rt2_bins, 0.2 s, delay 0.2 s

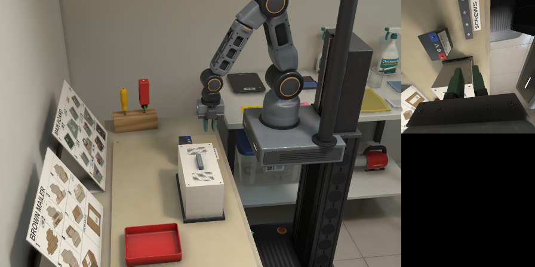R 337 31 995, 1 0 -100, -100 -1 -1, 20. Base. Camera 595 1575 1920, -12 -84 -52, -99 13 2

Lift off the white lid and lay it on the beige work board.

0 139 163 129 128 128 128 169 128 128 128
